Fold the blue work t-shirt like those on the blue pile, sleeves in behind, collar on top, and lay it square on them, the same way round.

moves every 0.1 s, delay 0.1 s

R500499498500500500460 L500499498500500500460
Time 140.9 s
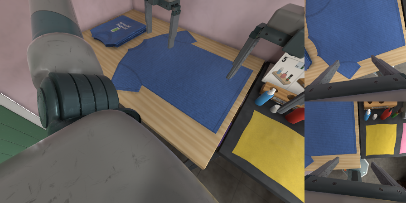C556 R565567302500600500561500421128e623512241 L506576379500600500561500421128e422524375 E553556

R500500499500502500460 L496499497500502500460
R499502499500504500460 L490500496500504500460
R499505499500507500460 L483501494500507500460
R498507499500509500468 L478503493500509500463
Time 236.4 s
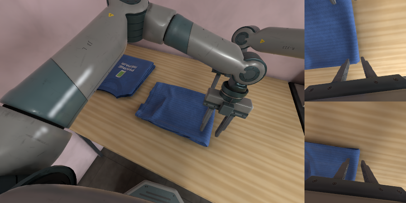C550 R575617352492598482591500458046e629536296 L554618308491598482591501458046e482530345 E515550

hold
hold
L498499500
R498499500
hold
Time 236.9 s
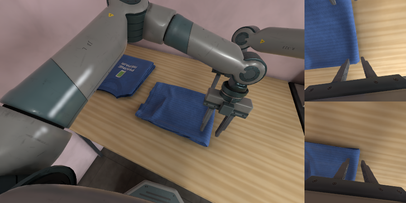C550 R574618352492598482591500459046e629536296 L554618308491598482591501458046e482530345 E515550

hold
hold
hold
R499501499 L499502499
R499504499 L499504499
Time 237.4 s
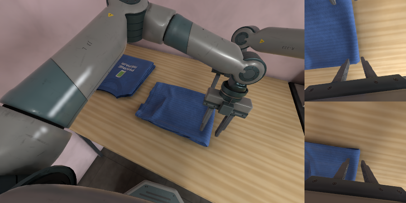C550 R574618352492598482591500458046e629536296 L554618308491598482591501458046e482530345 E515550

R499507498 L499507499
R499509498 L500509500
R499511499 L500511500
R500512499e498506503 L500513500
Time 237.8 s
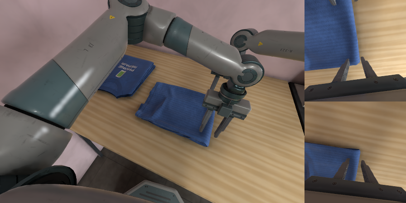C550 R574620351492598482591500459046e629537296 L554621308491598482591501458046e482531345 E515550

R500513499500500501500e498506503 L500513499
R500513499e498506503 L500514499499500499500
R499513499e499508502 L500513499
R499512499e498511504 L500512500
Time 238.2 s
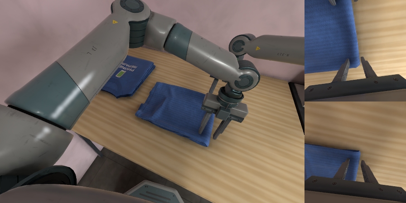C550 R575624351491598481591500459046e629538297 L555625308491598481591500458046e483534346 E515550

R499510499e498510504 L499510500
R499508499 L499508500
R499505499 L499505499
hold
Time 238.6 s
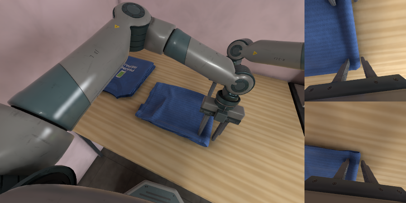C550 R575629351491598481591501459046e629541297 L555629308491598481591500458046e483537346 E515550

hold
hold
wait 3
R501499498499500500460 L501499499500499500460
R503499497499500500460 L503499498500499500460
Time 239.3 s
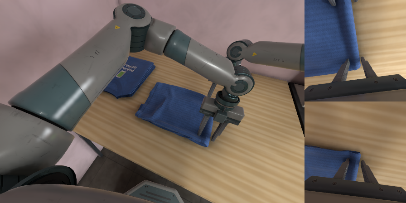C550 R575629351491598482591501458046e629542297 L555629308491598481591500458046e483538346 E515550

R504499497500500499460 L504500497500500500490
R505500497500500499494 L504501496500500500495
R505501496 L504500496500500500491
R505500496 L504499497500500500491
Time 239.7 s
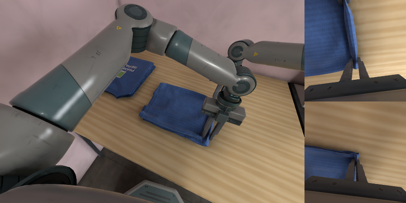C550 R576629351491598481591500459007e630542296 L556630308491598481591500458017e485538346 E515550

L503500497500500500495
R502500498 L502500498
hold
hold
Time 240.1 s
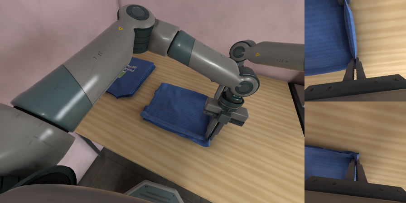C550 R577629350491598481591500458006e631542296 L557629307491598481591500458007e486538345 E515550

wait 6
L499500499
R499497500 L499497499500500499500
R499493500 L498493500
R499489500500501499500 L498489500
R498485500500501498500 L497485500499500498500
